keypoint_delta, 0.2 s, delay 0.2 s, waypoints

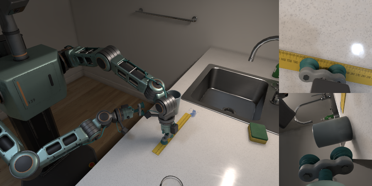R 19 597 702, 93 -1 36, 1 100 1, 40. L 128 671 579, 11 99 -10, -62 -1 -78, 40. Camera 672, 0 58 81, 100 0 0

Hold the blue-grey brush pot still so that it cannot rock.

R500499499501502502500502501 L500501500525500531475499468
